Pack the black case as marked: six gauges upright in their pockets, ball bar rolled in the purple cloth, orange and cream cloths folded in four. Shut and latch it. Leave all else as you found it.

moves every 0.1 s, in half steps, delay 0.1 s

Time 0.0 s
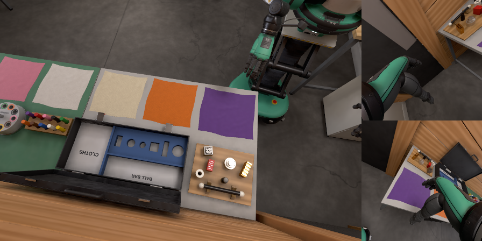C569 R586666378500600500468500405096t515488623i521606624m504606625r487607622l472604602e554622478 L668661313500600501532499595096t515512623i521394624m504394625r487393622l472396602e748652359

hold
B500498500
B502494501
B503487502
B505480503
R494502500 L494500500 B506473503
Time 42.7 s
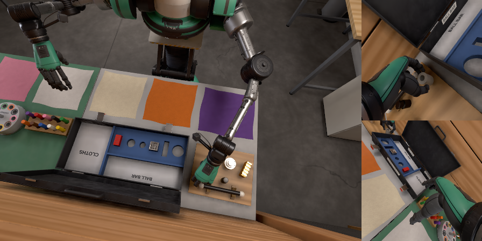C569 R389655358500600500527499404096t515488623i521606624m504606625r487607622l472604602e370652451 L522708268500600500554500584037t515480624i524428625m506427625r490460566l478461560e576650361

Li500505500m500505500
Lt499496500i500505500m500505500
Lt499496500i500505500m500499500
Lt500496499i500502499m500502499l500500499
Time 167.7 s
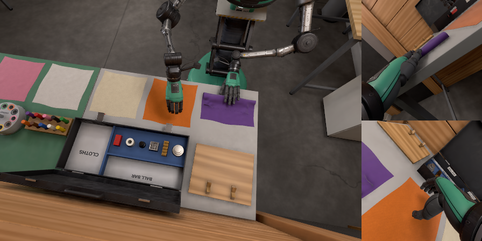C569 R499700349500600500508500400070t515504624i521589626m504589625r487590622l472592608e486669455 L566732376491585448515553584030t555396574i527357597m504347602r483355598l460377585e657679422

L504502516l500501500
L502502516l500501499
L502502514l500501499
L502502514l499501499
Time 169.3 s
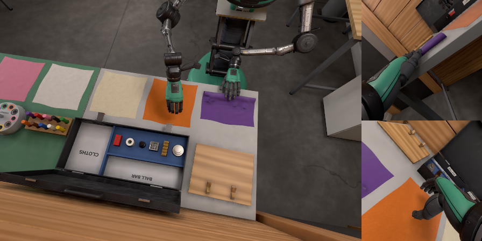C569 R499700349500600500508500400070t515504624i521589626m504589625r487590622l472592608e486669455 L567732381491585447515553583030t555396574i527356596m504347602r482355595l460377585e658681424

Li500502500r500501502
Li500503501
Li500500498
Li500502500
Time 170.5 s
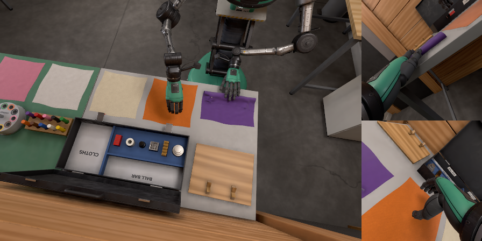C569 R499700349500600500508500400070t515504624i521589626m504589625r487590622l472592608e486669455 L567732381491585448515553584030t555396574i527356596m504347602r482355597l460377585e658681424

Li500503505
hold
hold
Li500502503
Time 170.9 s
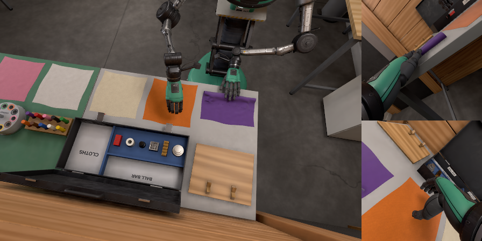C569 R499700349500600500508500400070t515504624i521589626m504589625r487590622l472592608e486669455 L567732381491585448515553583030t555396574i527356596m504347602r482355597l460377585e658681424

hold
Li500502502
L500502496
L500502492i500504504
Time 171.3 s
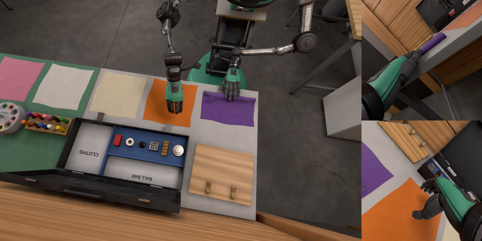C569 R499700349500600500508500400070t515504624i521589626m504589625r487590622l472592608e486669455 L567732381491585448515553583030t555396574i527356596m504347602r482355597l460377585e658681424

L498504488i500503503
L498504486i500504503
L498504484i501502501
L498504484i501502501
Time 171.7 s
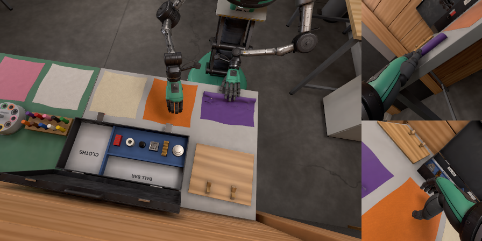C569 R499700349500600500508500400070t515504624i521589626m504589625r487590622l472592608e486669455 L567731379491584447515554583030t555396574i526357598m504347602r482355597l460377585e658680423

L498504482i501502500
L498504482i501501499
L496500482i501499496
L496498482i501499497
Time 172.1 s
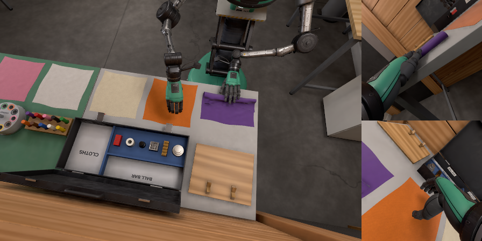C569 R499700349500600500508500400070t515504624i521589626m504589625r487590622l472592608e486669455 L566732376491585448515553584029t555396574i527358598m504347602r482355597l460376584e657680423

L496500482i500499499
L498502482i499499501l500501501
L496502484
L496500484i499501502l500501501
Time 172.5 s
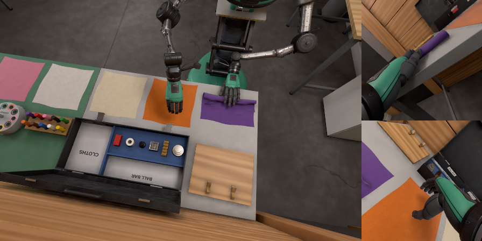C569 R499700349500600500508500400070t515504624i521589626m504589625r487590622l472592608e486669455 L566732372491585448515553584030t555396574i527356596m504347602r482355597l460377585e656679422

L498500482i500501501l500501501
L498500482
L496500482
L496502484t500499500
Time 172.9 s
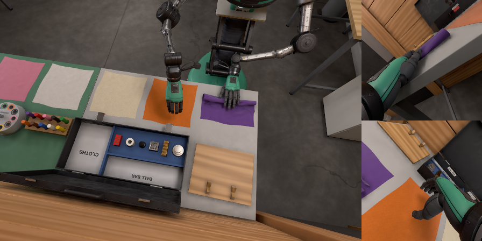C569 R499700349500600500508500400070t515504624i521589626m504589625r487590622l472592608e486669455 L565732369491585448515553584030t555396574i527357597m504347602r482355597l460378585e655679422

L496502484
L498502484l500499500
L498500482
L498502482t501500500
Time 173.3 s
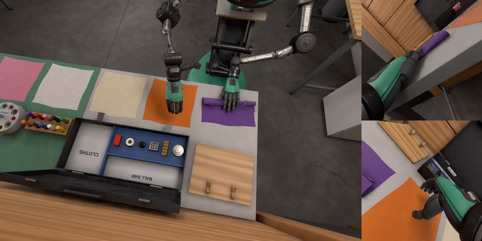C569 R499700349500600500508500400070t515504624i521589626m504589625r487590622l472592608e486669455 L564732365491585448515553584029t555396574i527357597m504347602r482355597l460376584e654679421

L498504484l500501500
L496502484t502501501
L496504484t499500501
L498506484t500500501l500500499
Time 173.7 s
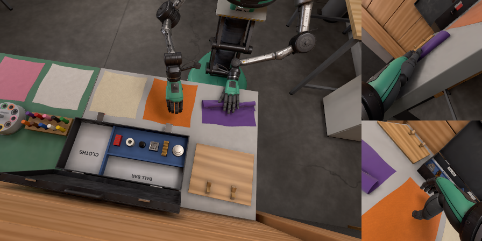C569 R499700349500600500508500400070t515504624i521589626m504589625r487590622l472592608e486669455 L564732362492585448515553583030t557396574i527357597m504347602r482355597l460377585e653678421

L498504490t498500501l500500499
L498504492t500500501l500500499
Ll500500498
Ll500500498
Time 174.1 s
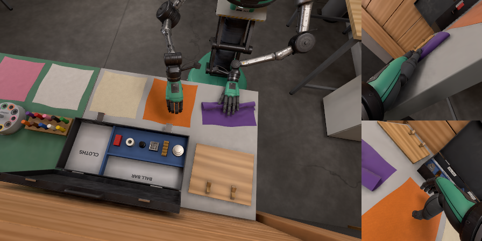C569 R499700349500600500508500400070t515504624i521589626m504589625r487590622l472592608e486669455 L563732360492585448515553583029t556396574i527357597m504347602r482355597l460377585e652678420

Lt499500501l500500498
Lt500501501l500499496
Ll500498495
Ll500499496
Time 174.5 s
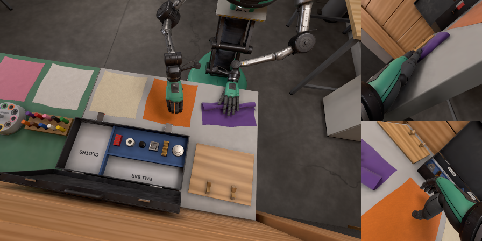C569 R499700349500600500508500400070t515504624i521589626m504589625r487590622l472592608e486669455 L563733360491585448515553584030t556396575i527357597m504347602r482355597l460377584e652678420

Ll500501502
Ll500502504
L500498500l501503505
L500492500t499499500l500501501
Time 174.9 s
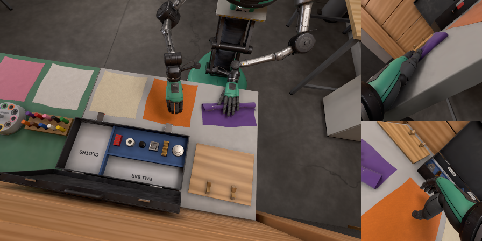C569 R499700349500600500508500400070t515504624i521589626m504589625r487590622l472592608e486669455 L563733360491585448515553584030t556397575i527357597m504347602r482355597l460377585e652678420

L500486500500498500500
L496484500500492504500l500499499
L492486500500486506500
L488492496502482508500t501500499
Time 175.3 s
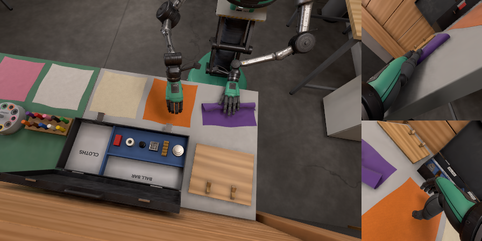C569 R499700349500600500508500400070t515504624i521589626m504589625r487590622l472592608e486669455 L563730360492585448511553584029t555396575i527357597m504347602r482355597l460377585e651679421

L490498492502484508500
L494504494t500500499
L498506494
hold
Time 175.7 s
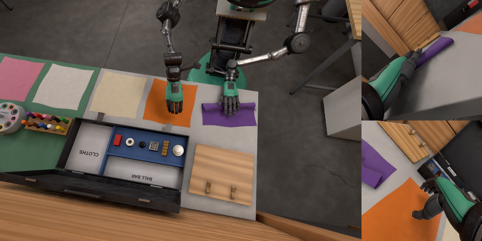C569 R498700349500600500508500400070t515504624i521589626m504589625r487590622l472592608e486669455 L561730358493585448502552585029t555396574i527357597m504347602r482355597l460377585e647680421

Lt500500501
hold
hold
hold
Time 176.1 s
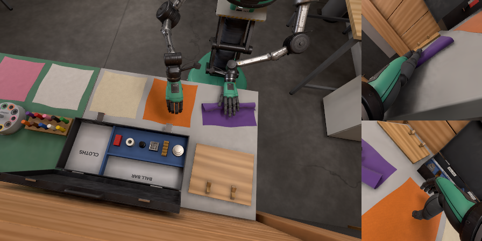C569 R499700349500600500508500400070t515504624i521589626m504589625r487590622l472592608e486669455 L561731358493585448502552585030t556396575i527357597m504347602r482355597l460377585e647680421

L500502500t501500500
hold
L500504500t499500500
Lt497499500
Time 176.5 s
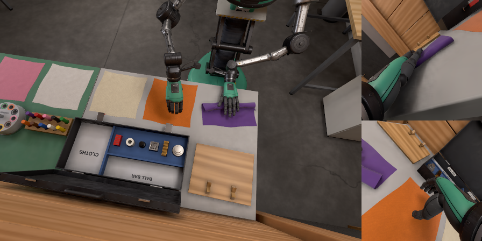C569 R499700349500600500508500400070t515504624i521589626m504589625r487590622l472592608e486669455 L561731358493585448502552585030t557397574i527357597m504347602r482355597l460377585e647680421

L500504502t496499500
Lt499500500
hold
Lt502501501
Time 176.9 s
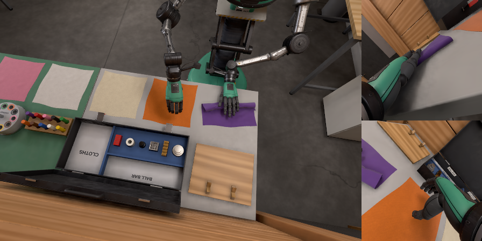C569 R499700349500600500508500400070t515504624i521589626m504589625r487590622l472592608e486669455 L561731358493585448502552585029t554396574i527357597m504347602r482355597l460377585e647680422

L502502498
hold
L500502500t501501501
hold
hold
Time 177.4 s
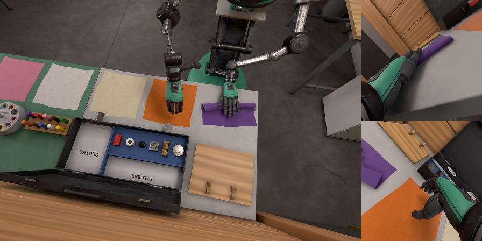C569 R499700349500600500508500400070t515504624i521589626m504589625r487590622l472592608e486669455 L561732358492585448502552585029t556396574i527357597m504347602r482355597l460377585e647680422

hold
L500502498
L500502494t501501502
L500502490
L500502486
L500502484t502502502
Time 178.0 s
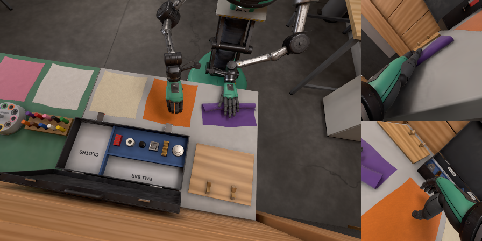C569 R499700349500600500508500400070t515504624i521589626m504589625r487590622l472592608e486669455 L561731357492585448502553585029t556396574i527357597m504347602r482355597l460377585e646680421

L498502482t501502502
L498502482
L498504482
L500504482t501501502
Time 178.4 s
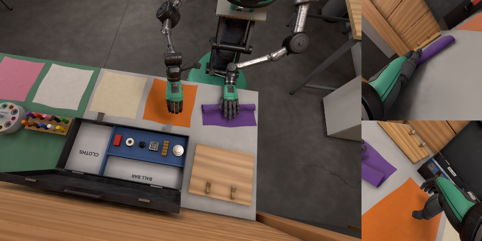C569 R499700349500600500508500400070t515504624i521589626m504589625r487590622l472592608e486669455 L561731353492585448502553585029t555396574i527357597m504347602r482355597l460377585e645679421

L498502482t502502502
L500502482t501501502
L500504482
L500504482
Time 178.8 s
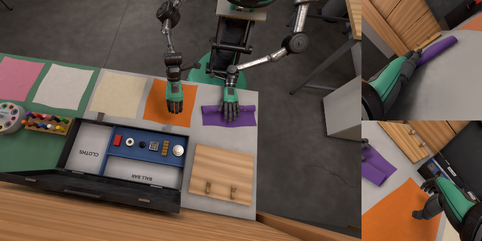C569 R499700349500600500508500400070t515504624i521589626m504589625r487590622l472592608e486669455 L561731350492585448502553585030t556396575i527357597m504347602r482355597l460377585e644679420

L500504482
L500502482
L500504480
L500504480
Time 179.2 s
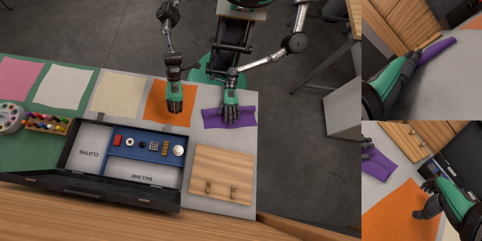C569 R499700349500600500508500400070t515504624i521589626m504589625r487590622l472592608e486669455 L561731347492585448502553585030t556396574i527357597m504347602r482355597l460377585e643678420

L500504482
L500502482
L500502480
L500502480
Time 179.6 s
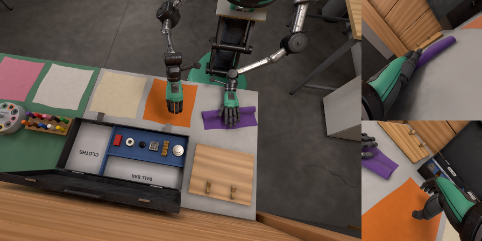C569 R499700349500600500508500400070t515504624i521589626m504589625r487590622l472592608e486669455 L561731343492585448502552585030t556396575i527357597m504347602r482355597l460377585e641678419

L498502482
L498502482
L498504482t501501501
L500504482
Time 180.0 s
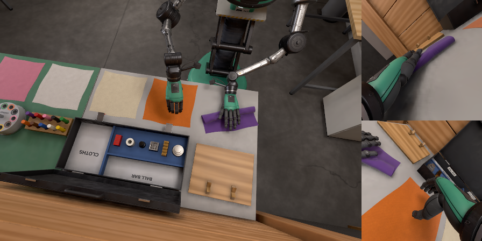C569 R499700349500600500508500400070t515504624i521589626m504589625r487590622l472592608e486669455 L560731339492585448502552585030t556396575i527357597m504347602r482355597l460377585e639677419

L500502482
L500502484
L500502486
L500504490
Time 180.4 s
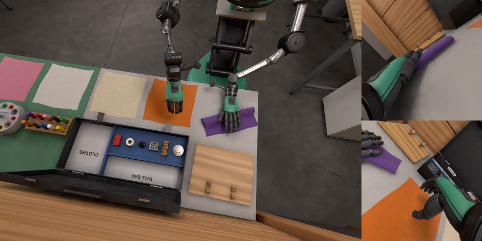C569 R499700349500600500508500400070t515504624i521589626m504589625r487590622l472592608e486669455 L560731336492585448502552585030t557397575i527357597m504347602r482355597l460377585e638676419

hold
hold
Lt500501501
hold
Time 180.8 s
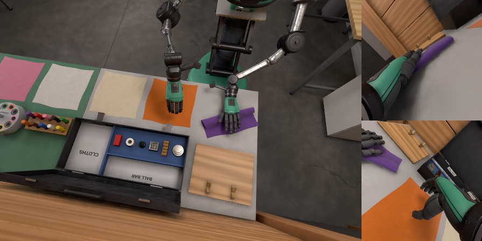C569 R499700349500600500508500400070t515504624i521589626m504589625r487590622l472592608e486669455 L560731335492585448502553585030t557397575i527357597m504347602r482355597l460377585e637676419

Lt499501501
hold
hold
L498502498500502498500t500500501
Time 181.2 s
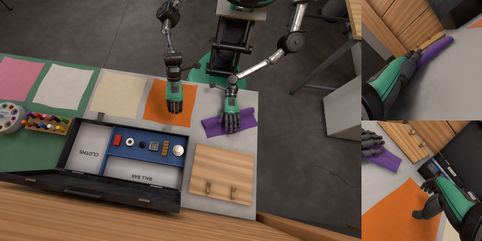C569 R499700349500600500508500400070t515504624i521589626m504589625r487590622l472592608e486669455 L560731335492585448502552585030t555397574i527357597m504347602r482355597l460377585e637676419

L496504498500504498500t499500501
L494504498500506500500t500500501
L492504500500508500500
L492504498502510498500
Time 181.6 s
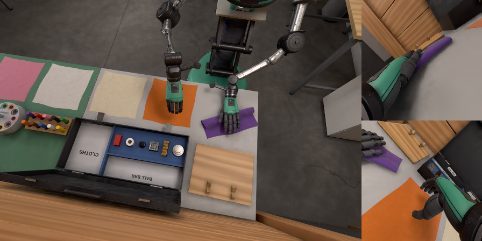C569 R499700349500600500508500400070t515504624i521589626m504589625r487590622l472592608e486669455 L559731335490585448504553585029t555396574i527357597m504347602r482355597l460377585e638676419

L492504498502510498500
L492504498500508498500t501501500
L492504500500508500500
L492504500500508500500t502501501
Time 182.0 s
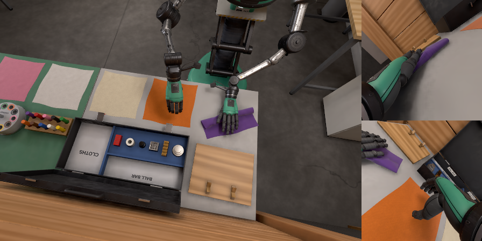C569 R499700349500600500508500400070t515504624i521589626m504589625r487590622l472592608e486669455 L558731335488585448510553584029t554395574i527357597m504347602r482355597l460377585e638676418

L492504500502510498500t503501501
L490504500500510498500
L490504500500510498500t503502501
L490504500500508500500t503502501
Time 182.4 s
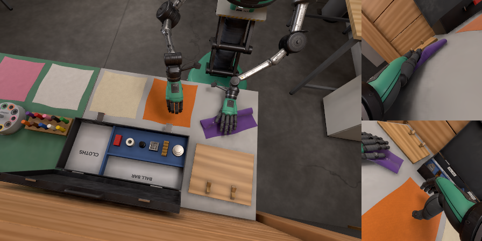C569 R499700349500600500508500400070t515504624i521589626m504589625r487590622l472592608e486669455 L556732335484585449515553583029t555395574i527357597m504347602r482355597l460377585e639675418

L490504500502508500500t503502502
L492504500502510498500
L492504500500510498500
L492504500500510498500t503503502
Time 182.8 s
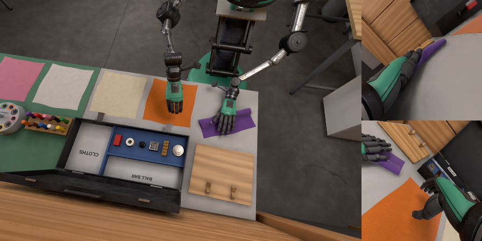C569 R499700349500600500508500400070t515504624i521589626m504589625r487590622l472592608e486669455 L554732335481585451520553583029t555395574i527357597m504347602r482355597l460377585e639675418

L490504500500508498500
L492504500502508498500
L492506500500508498500
L494506500500506498500
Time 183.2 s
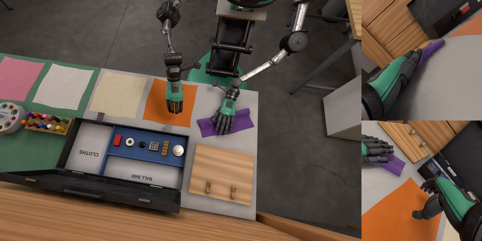C569 R499700349500600500508500400070t515504624i521589626m504589625r487590622l472592608e486669455 L552732335478585452524553581030t556396574i527357597m504347602r482355597l460377585e639675417

L496506500t502502503
hold
hold
hold
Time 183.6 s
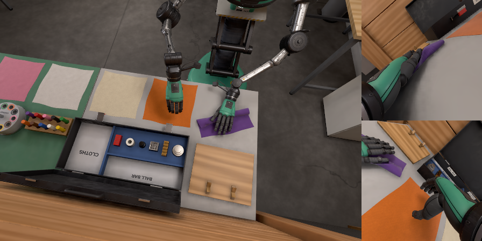C569 R499700349500600500508500400070t515504624i521589626m504589625r487590622l472592608e486669455 L552732335477584452526553581029t556396574i527357597m504347602r482355597l460377585e639675417

hold
Rt505502501i500504499m500501500
Rt530518500i501517496m500511501r500504500
Rt552543488i503530490m500532498r499516499l498506498
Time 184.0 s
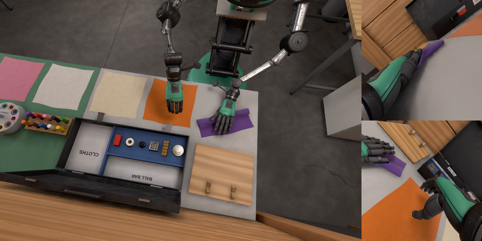C569 R499700349500600500508500400070t519506625i521592625m504590625r487590622l472592608e486669455 L552732335477584452526553581029t556396574i527357597m504347602r482355597l460377585e639675417

Rt549566469i504542478m500546490r498532493l493518490
Rt518574455i504532480m501544481r496546478l490524484
Rt490558461m501530480r497535479l490526478
Rt482534476i501509491r498519485l494516485
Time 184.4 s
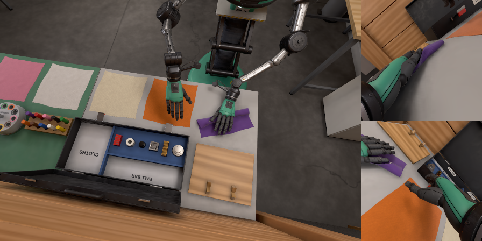C569 R499700349500600500508500400042t573582589i526636604m504642612r484633609l465610598e486669455 L552732335477584452526553581030t556396574i527357597m504347602r482355597l460377585e639675417

Rt489513490i501506494m500507493r499507493
Rt493504499l499503496 Lt501502503
L500498500
L500484500
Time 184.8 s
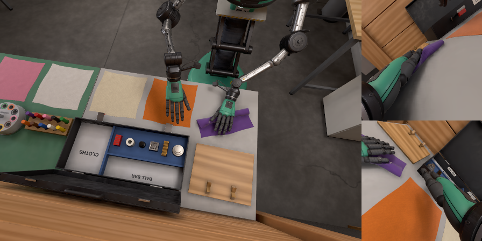C569 R499700349500600500508500400029t557604574i527643597m505653602r483645598l461621588e486669455 L552731335477584452526553581030t556396575i527357597m504347602r482355597l460377585e639674417

L506470502
L516458506t500500499
L534450515t499498498
L555442525e582476492
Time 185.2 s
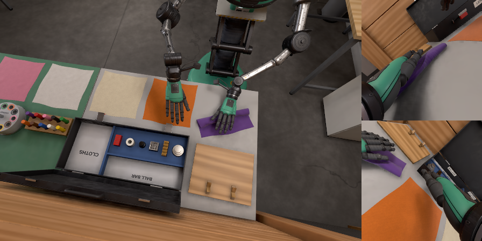C569 R498700349500600500508500400029t556604574i527644597m505653602r482645597l460621588e486669455 L554725336478585452526553581031t556398576i527357597m504347602r482355597l460377585e646672416

L571438532e596470496
L577440536502500500500e598468502
R518504504494498500500 L581450536508496498500e592470510
R546514513482496498500 L585462536514490496500e584468514
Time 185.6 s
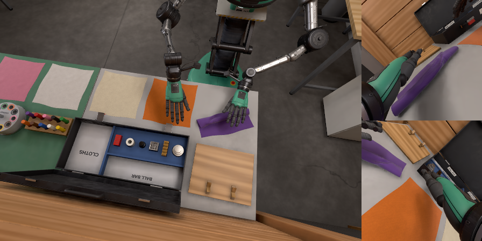C569 R499700349500600500508500400029t556604574i527644597m505653602r482645597l460621588e486670455 L568714342478585452526552581030t556396575i527357597m504347602r482355597l460377585e665667416

R570524522472494495500 L589472538518488494500e578468518
R579526524468492493500 L591474540518486494500e574466522
R581526524468492493500 L593476538518486494500e571466526
R582526522468492493500 L593474536518484494500e569464528
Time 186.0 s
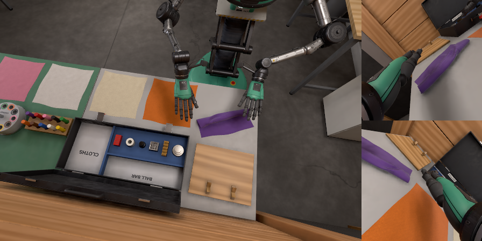C569 R512704352503598481512481403029t556604574i527644597m505653602r482645597l460621588e486678466 L586708349485590460521542588030t556396575i527357597m504347602r482355597l460377585e680660420

R581530524470492493500 L593478536520484494500e565464531
R582528522468490493500 L593476538520486494500e563462535
R582526522468490493500 L593474538520486494500
R579528524468492495500 L593476538520486494500
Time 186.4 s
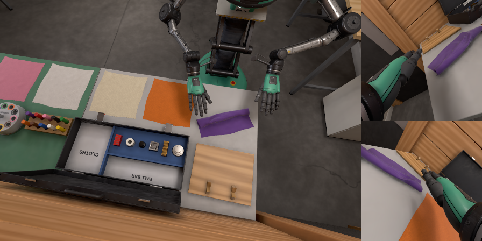C569 R529709355508591460516460410029t556604574i527644597m505653602r482645597l460621588e490687475 L604703357491595471513530594030t556396575i527357597m504347602r482355597l460377585e693653427

R578526516472494495500 L593476536520484494500
R572530506480496496500 L595476536518484494500
R568534494490496498500 L593476536518486494500
R564536485496498500500 L593476536520486494500
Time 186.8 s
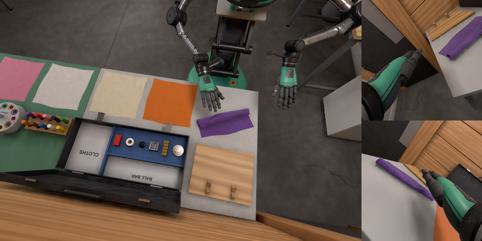C569 R544715357512583446518445419029t556604574i527644597m505653602r482645597l460621588e501696479 L623699365497598482504518598030t556396575i527357597m504347602r482355597l460377585e704646437

R558536483 L573480530516488496500
R552534483 L540490517
R536534489
R518532494
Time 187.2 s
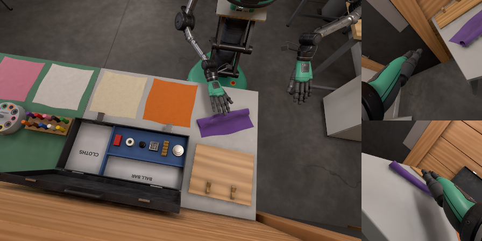C569 R555722353513583445519444419029t556604574i527644597m505653602r482645597l460621588e512700476 L636696370500600491498509600030t556396575i527357597m504347602r482355597l460377585e708642444

R504524500
hold
hold
R500500500
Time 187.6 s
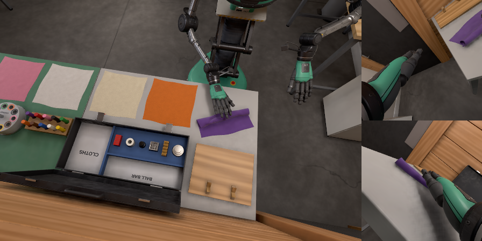C569 R556726353513583445519444419029t556604574i527644597m505653602r482645597l460621588e513700477 L636696369500600491498509600030t556396575i527357597m504347602r482355597l460377585e708642443

hold
hold
R496502502502498504500
R494506504504496508500
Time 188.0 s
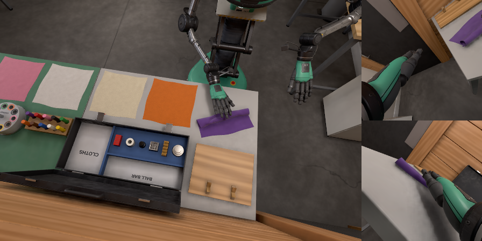C569 R556726353512583446519444419029t556604574i527644597m505653602r482645597l460621588e513700477 L636696369500600491498509600030t556396575i527357597m504347602r482355597l460377585e708642443

R494508506506496510500
R494508506506496510500
R498504504
hold
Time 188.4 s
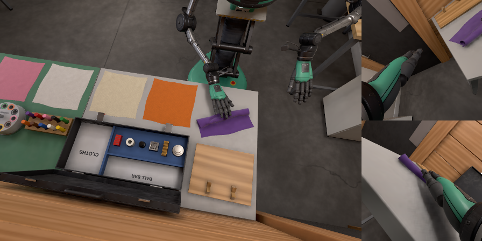C569 R555728354508585449525448418029t556604574i527644597m505653602r482645597l460621588e510699476 L635696369500600491498509600030t556396575i527357597m504347602r482355597l460377585e708642443

R500500502
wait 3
R500502500
R500504500
R500504500
